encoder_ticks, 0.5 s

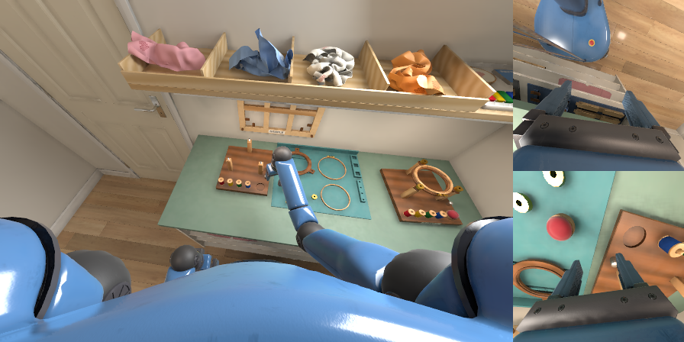R joints -14 18 86 1 -94 -2, 567 -93 901, 17 5 -98, -28 96 0, 62. L joints -2 -46 136 0 -90 2, 161 212 877, 0 0 -100, 0 100 0, 94. Torso joints 752. Base. Camera 100 1 1665, 55 0 -84, 0 -100 0
1890,2252,3023,2054,982,2021,62,2020,1521,3595,2048,1027,2076,94,752,0,0,2048

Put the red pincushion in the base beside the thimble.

1969,2224,3070,2048,858,2043,62,2021,1521,3595,2048,1027,2075,94,752,0,0,2048
